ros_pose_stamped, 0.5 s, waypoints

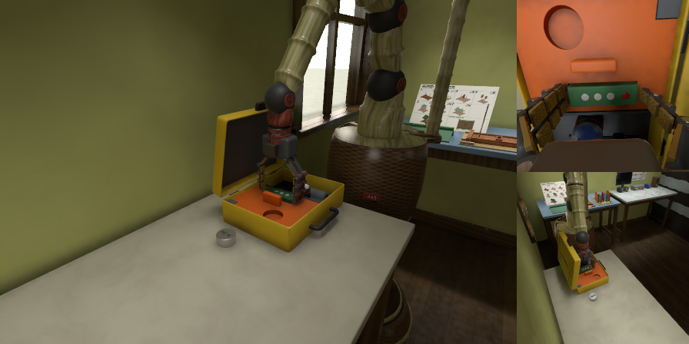R 452 -275 76, 0 0 -100, -33 -95 0, 118. Base. Camera 1173 -65 454, -86 -33 -38, -35 94 -2
pose: {position: {x: 0.4517, y: -0.2747, z: 0.0759}, orientation: {x: -0.986, y: 0.166, z: 0.002, w: 0.002}}
gripper: {position: 0.1181}
base: {forward: 0.0000, left: 0.0000, turn_left: 0.000}

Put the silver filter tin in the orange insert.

pose: {position: {x: 0.4709, y: -0.2719, z: 0.0999}, orientation: {x: -0.986, y: 0.166, z: 0.001, w: 0.002}}
